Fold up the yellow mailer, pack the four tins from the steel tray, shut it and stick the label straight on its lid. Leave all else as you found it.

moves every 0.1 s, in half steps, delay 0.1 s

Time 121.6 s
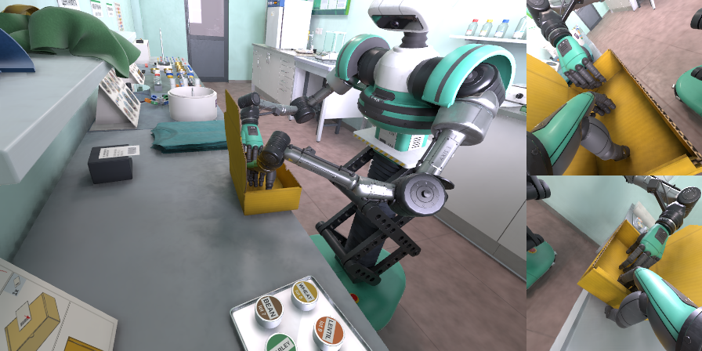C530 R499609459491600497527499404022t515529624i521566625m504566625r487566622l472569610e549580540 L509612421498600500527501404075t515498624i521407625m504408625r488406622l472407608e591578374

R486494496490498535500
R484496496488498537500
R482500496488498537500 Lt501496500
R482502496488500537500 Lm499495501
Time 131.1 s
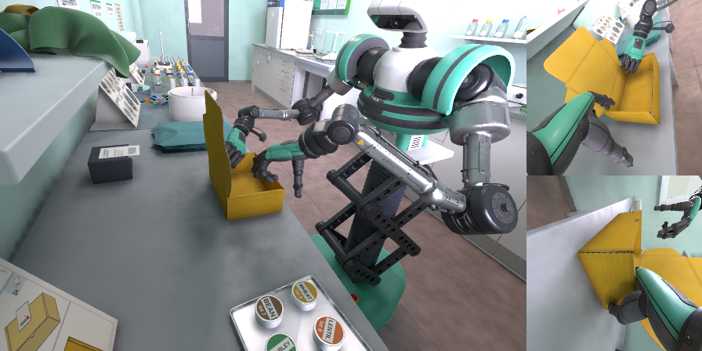C530 R474608448437572471538496408005t512539622i521559625m505559625r487560621l472560610e552582541 L516582387490599507582512444096t515512623i523396625m506395626r489459581l479460587e613573356

Ll500499483
Lr500500498l501500496
R500500502t501505498i500497499m500498499 L501502492500492500500t500491502i500507501m500505500r500500496l500500496
R500498500t500501500i500499500m500499500r500499500l500499500 L505502476500474500500t500486502i500511501m500510500
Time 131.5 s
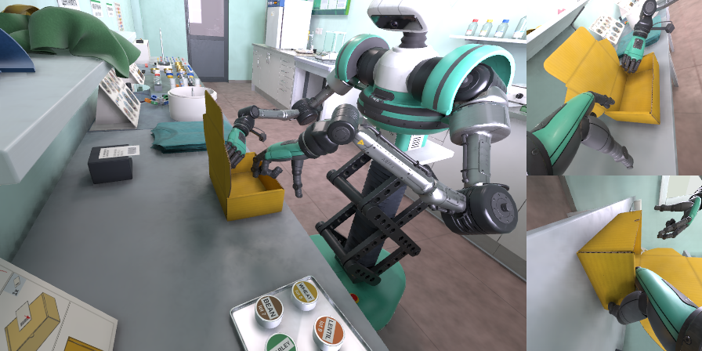C530 R474608448437572471538496408005t512539622i521559625m505559625r487560621l472560610e552582541 L516582387490599507582512445096t515512623i524395625m506394626r490460570l479462562e613573356

Rt500499500i500501500m500501500r500501500l500501500 L511502461500460500500t500487501i500512500m500511499
R502496498t500499500i500502500m500502500r500502500l500502500 L514502451500452500500i500504500m500510500
Rt500498500i500502500m500503500r500503500l500503500 L514504447500448500500i500503500m500505500
Rt500498500i500503500m500503500r500504500l500504500 L513506445500444500500t500505499i500504500m500503500r500499499
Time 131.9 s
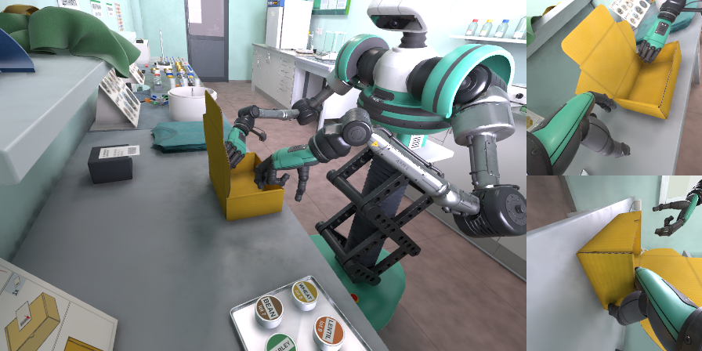C530 R474608448437572471538496408009t512536623i521561625m505561625r487561621l472561610e552582541 L518583378489599504595512470074t515496625i524407625m506408625r490460567l478461559e619573355

R502480504500502498500t501491501i500508500m500508500r500508500l501508500 L515506443500442500500t500492501i500509500m500508499r500499498l501499499
R503442512499506492500t502484501i500514500m500513500r500510500l499515500 L515506441500440500500t500499500i501500500m500501500r500499500l501500500
R507412527498514484500t502480501i500517500m500514500r500511500l499516500 L515508439500438498500i500497500l500500501
R513408546499522472500t502481501i500516501m500515500r500515500l500517499 L516510437500436498500r500500501
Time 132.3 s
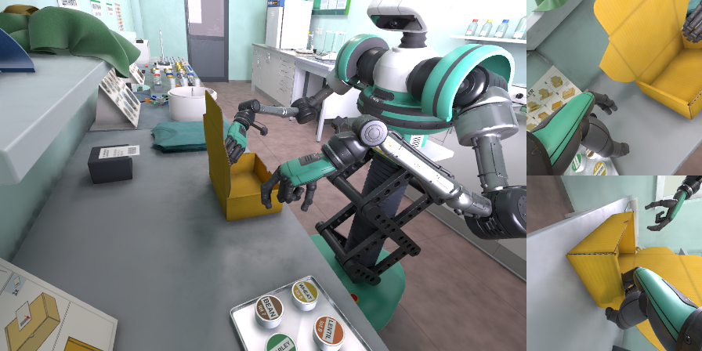C530 R475601449438574473535494406033t513524624i521572625m505572625r487571622l472574610e551581542 L521584366488599500599512511068t515495625i524412625m506412625r490459566l479461559e626574355

R516420564499530462500m500511500r500513500 L516510435498436498500
R517434573499534458500e496480530 L516510435498438500500
R517450577497536455500 L516512435498440500500
R517462577498538453500t500499500 L516516437500440498500
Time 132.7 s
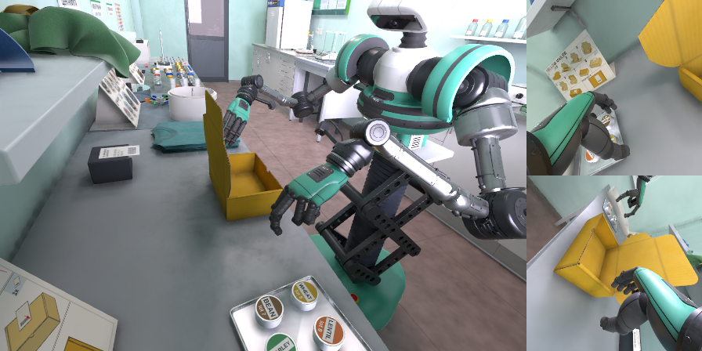C530 R479586463455588483513487402061t515509625i521585626m504585625r487586622l473588609e549576548 L524586353490599495584512552072t515497625i524409625m506410625r490459566l478461560e627576357

R517470577500538454500 L516516437500442498500
R517476575500536454500 L515520439500444498500
R516480570499534458500 L515526439498448498500
R514486566499530462500 L515540439498454498500
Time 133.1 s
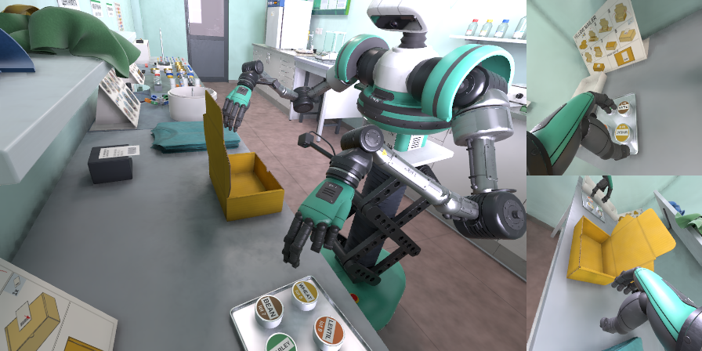C530 R483580478481598490483487402062t515508624i521585626m504585625r487586622l473588609e550572555 L527590340493599492557510581072t515497625i524409625m506410625r490459566l478461560e624578359

R512490552500524470500 L514540451498466498500
R507494527500512482500 L509524475500482498500
L503506492
hold
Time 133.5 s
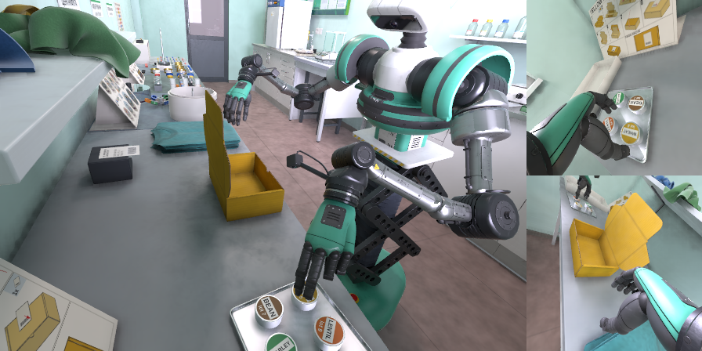C530 R486578487497600491468491406062t515508624i521585626m504585625r487586622l473588609e552570559 L529596332496599491540510591072t515497625i524409625m506410625r490459566l478461560e622580361

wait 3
R502498500
L500498500
R502498500
hold
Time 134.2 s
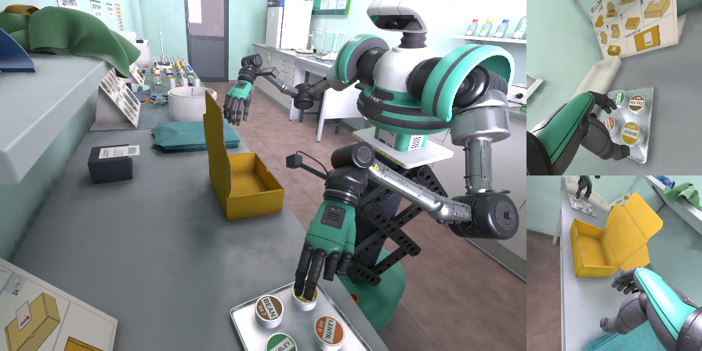C530 R486578487497600491468491406062t515508624i521585626m504585625r487586622l473588609e552570559 L529596332496599491540510591072t515497625i524409625m506410625r490459566l478461560e622580361

hold
L500530500t500496500i500504500m500504500
L498560498i500505500m500505500
L498572500t500496500i500505500m500505500
L498556500t500496500i500505500m500505500
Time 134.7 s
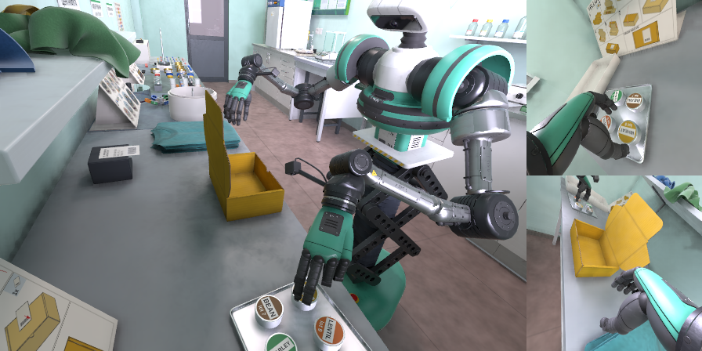C530 R486578487497600491468491406062t515508624i521585626m504585625r487586622l473588609e552570559 L529602332496599491540510591066t515494625i524413625m506413625r490459566l478461560e623581362

L500538502t500496500i500505500m500505500
L500522500t500496500i500505500m500505500
Lt500496500i500505500m500505500
Lt500496500i500505500m500505500
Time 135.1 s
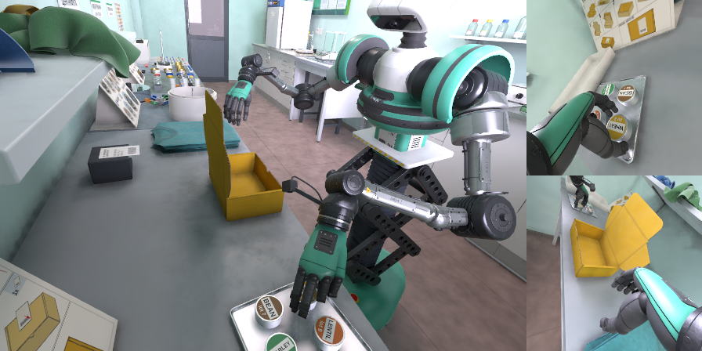C530 R486578487497600491468491406062t515508624i521585626m504585625r487586622l473588609e552570559 L529610332496599491540510591056t515490625i523419625m506419625r490459566l478461560e625583364

Lt500496500i500505500m500505500
L500500500t500496500i500505500m500505500
Lt500501500i500502500m500502500
Lt500491499i500503499m500503499r500500499l501500499
Lt501482498i499507499m500507498r500500497l501500497
Lt502475495i499510498m500510496
